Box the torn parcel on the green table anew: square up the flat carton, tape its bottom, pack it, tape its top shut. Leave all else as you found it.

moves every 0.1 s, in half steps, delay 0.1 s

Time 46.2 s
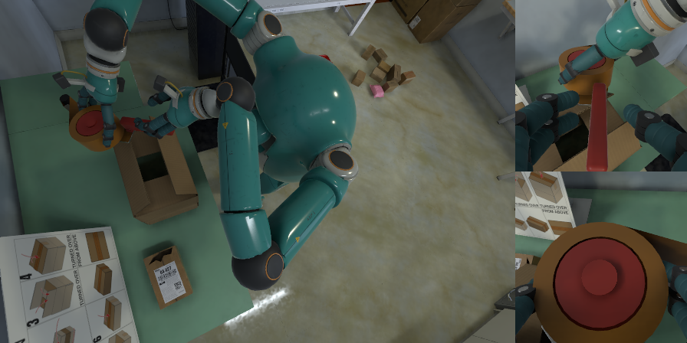C567 R425652325471585456440520577099t500441646i512557647m488557647e455607424 L460632325424563515519500598041t500530646i512471647m488471646e520616246

hold
L481528503496502498500
L463558503495502496500
L458568505495502496500
L463558505e483528508
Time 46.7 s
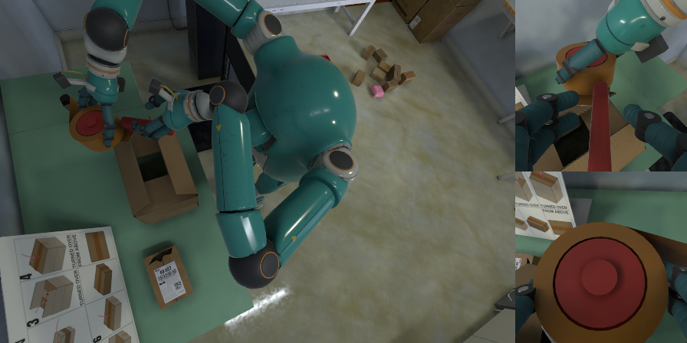C567 R425652325471585456439519577099t500441646i512557647m488557647e455607424 L455639325425565514520502598041t500530646i512471647m488471646e517621247

L470546504498500499500
L477538503
L486522502
hold
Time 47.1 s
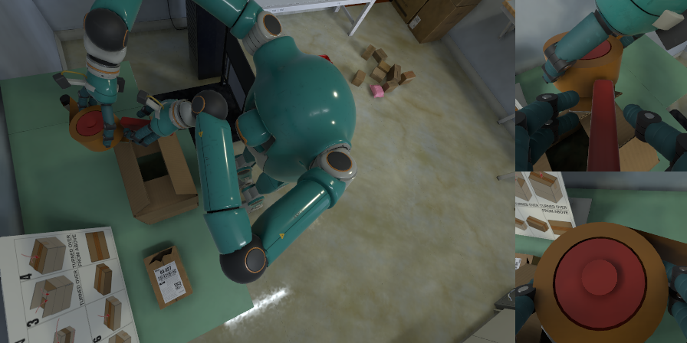C567 R425652325471585456439519577099t500441646i512557647m488557647e455607425 L449649326426565513520503598041t500530646i512471647m488471646e515625248

hold
L502500501
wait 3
L499500502
hold
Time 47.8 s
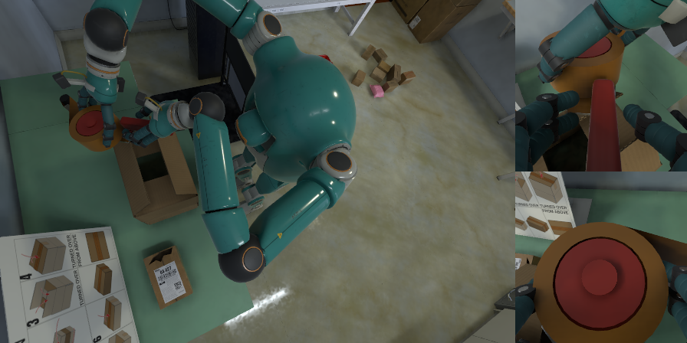C567 R425652325471585456439519577099t500441646i512557647m488557647e455607425 L449649326426565513520503598041t500530646i512471647m488471646e515626248

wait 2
Lt500495500i500505500m500505500
hold
Lt500495500i500505500
Lt500495500i500505500m500505500
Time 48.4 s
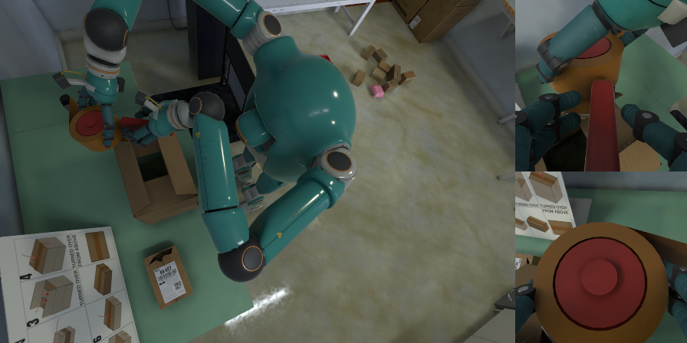C567 R425652325471585456439519577099t500441646i512557647m488557647e455607424 L449649326426565513520503598035t500527646i512475647m488474646e514626248

Lt500495500i500505500m500504500
Lt500495500i500505500m500505500
Lt500495500i500505500m500505500
Lt500495500i500505500m500504500
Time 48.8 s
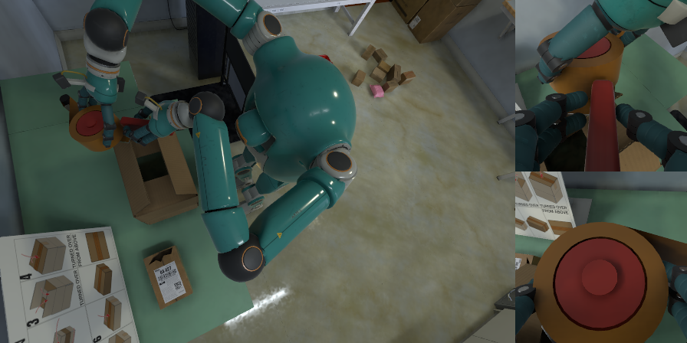C567 R425652325471585456439519577099t500441646i512557647m488557647e455607424 L449649326426565513520503598023t500520646i512481647m488480646e514626248

Lt500500499i500505500m500504500
Lt500501500i500501500m500505500
Lt500494498i500504498m500503499
Lt500482493i500512495m500509496
Lt500472487i500519492m500517493
Lt500471485i500522491m500520491
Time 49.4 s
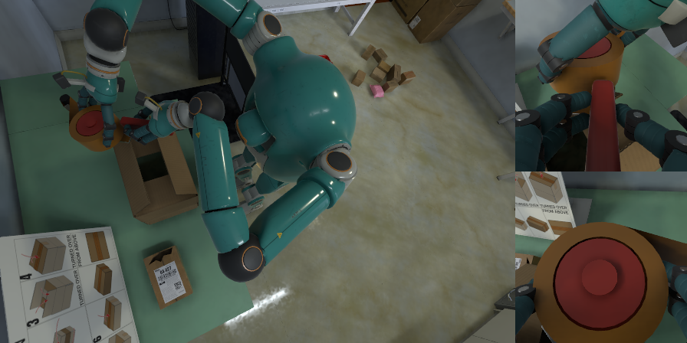C567 R425652325471585456440520577099t500441646i512557647m488557647e455607424 L449649326426565513520503598016t500517645i512484646m488484646e514626248

hold
Lt500473486i500522490
R500498500500500500500
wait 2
R500500500t500515501i500487501m500486501
Rt500500499i500500501m500500501 L502500501
Rt500499500i500502500m500502500
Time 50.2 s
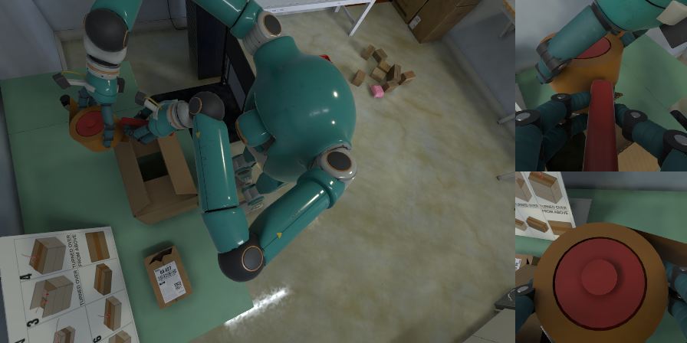C567 R425653325471585456440520577100t500440646i512557647m488558647e455607424 L449649326426565513520503598016t500517645i512484646m488484646e514626248

Rt500498500i500503500m500503500
Rt500497501i500503500m500503500
Rt500493500i500507500m500507500
hold
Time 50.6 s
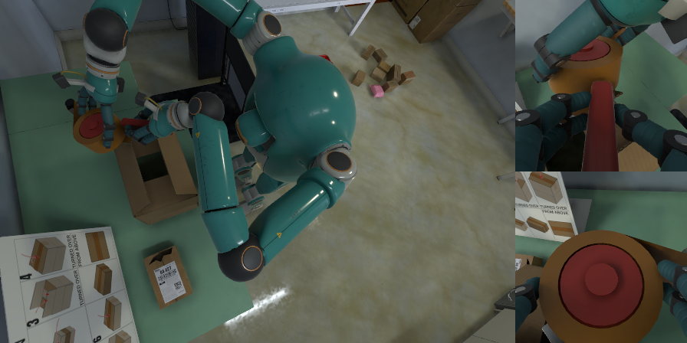C567 R425652325471585456440520577111t500435646i512563647m488563647e455607424 L449650326426566513520503598016t500517645i512484646m488484646e514626248

hold
Rt500499500
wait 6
R501500503
hold
